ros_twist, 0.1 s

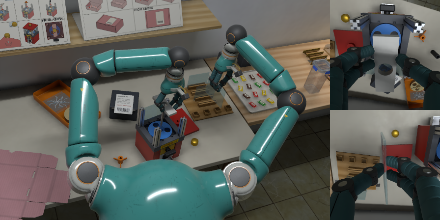R 535 -228 293, -3 6 -100, -52 85 7, 0, tips 0 -8 145, 12 7 146, -12 7 146. L 422 -30 280, 4 1 -100, -51 86 -1, 29, tips 0 24 145, 12 -23 146, -12 -22 146. Base. Camera -631 142 1318, 70 -11 -70, -3 -99 12

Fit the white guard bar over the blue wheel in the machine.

right_twist: {linear: {x: 0.000, y: 0.000, z: 0.000}, angular: {x: 0.00, y: 0.00, z: 0.00}}
right_gripper: {position: 0.000}
right_thumb: {thumb_x: 0.000, thumb_y: 0.000, thumb_z: 0.000}
right_index: {index_x: 0.000, index_y: 0.000, index_z: 0.000}
right_middle: {middle_x: 0.000, middle_y: 0.000, middle_z: 0.000}
left_twist: {linear: {x: 0.003, y: 0.003, z: -0.045}, angular: {x: -0.06, y: -0.01, z: -0.13}}
left_gripper: {position: 0.014}
left_thumb: {thumb_x: 0.000, thumb_y: 0.000, thumb_z: 0.000}
left_index: {index_x: 0.000, index_y: 0.000, index_z: 0.000}
left_middle: {middle_x: 0.000, middle_y: 0.000, middle_z: 0.000}
cmd_vel: {linear: {x: 0.000, y: 0.000}, angular: {z: 0.00}}
